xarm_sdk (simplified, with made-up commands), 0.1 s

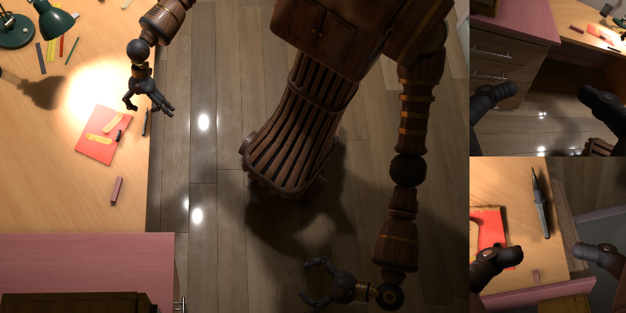R 464 -420 63, 35 30 -89, -50 86 9, 45, tips 0 -33 129, 23 96 135, 0 30 131, -23 101 131. L 654 351 200, 35 -88 -33, -83 -45 32, 59, tips 0 39 137, 23 -102 129, 0 -38 139, -23 -102 129. Camera 1035 271 1579, -37 -20 -91, -59 80 7
right.set_servo_cartesian([464.5, -420.3, 62.8, 174.0, 27.0, -152.4])
right.set_gripper_position(305)
right.move_thumb(0.0, -32.6, 129.0)
right.move_index(23.0, 95.6, 135.1)
right.move_middle(0.0, 30.4, 130.6)
right.move_ring(-23.0, 100.6, 131.0)
left.set_servo_cartesian([653.6, 350.7, 199.6, 136.0, -62.7, -20.9])
left.set_gripper_position(400)
left.move_thumb(0.0, 39.2, 137.4)
left.move_index(23.0, -102.5, 128.8)
left.move_middle(0.0, -37.9, 138.7)
left.move_ring(-23.0, -102.5, 128.8)

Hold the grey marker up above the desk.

right.set_servo_cartesian([467.0, -420.4, 59.9, 175.7, 28.0, -149.0])
right.set_gripper_position(308)
right.move_thumb(0.0, -32.5, 129.4)
right.move_index(23.0, 100.5, 130.8)
right.move_middle(0.0, 31.1, 130.5)
right.move_ring(-23.0, 103.0, 128.3)
left.set_servo_cartesian([653.3, 350.7, 199.8, 136.0, -62.7, -20.9])
left.set_gripper_position(402)
left.move_thumb(0.0, 39.3, 137.7)
left.move_index(23.0, -102.2, 128.8)
left.move_middle(0.0, -37.8, 138.7)
left.move_ring(-23.0, -102.2, 128.8)
